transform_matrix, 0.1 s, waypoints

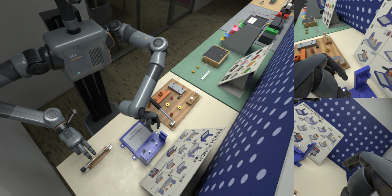R 480 -244 139, 49 8 -87, 86 13 50, 96, tips 17 -13 122, 29 106 123, 6 107 125, -13 40 67. L 591 99 102, 49 -7 -87, 4 -99 11, 12, tips 17 -27 124, 25 -67 125, 6 -44 74, -13 -40 67. Base. Camera 821 -183 874, -44 40 -80, 64 77 4
right matrix: -0.148 0.859 0.490 0.480 0.989 0.127 0.077 -0.244 0.004 0.496 -0.869 0.139; gripper: 0.096; thumb: 0.017 -0.013 0.122; index: 0.029 0.106 0.123; middle: 0.006 0.107 0.125; ring: -0.013 0.040 0.067
left matrix: 0.873 0.044 0.485 0.591 0.090 -0.993 -0.072 0.099 0.479 0.106 -0.871 0.102; gripper: 0.012; thumb: 0.017 -0.027 0.124; index: 0.025 -0.067 0.125; middle: 0.006 -0.044 0.074; ring: -0.013 -0.040 0.067
base: 0.000 0.000 0.000

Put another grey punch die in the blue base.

right matrix: -0.139 0.861 0.490 0.479 0.990 0.116 0.077 -0.245 0.010 0.496 -0.868 0.140; index: 0.029 0.106 0.124
left matrix: 0.901 -0.146 0.409 0.560 -0.103 -0.987 -0.125 0.198 0.422 0.070 -0.904 0.109
base: 0.000 0.000 -0.001
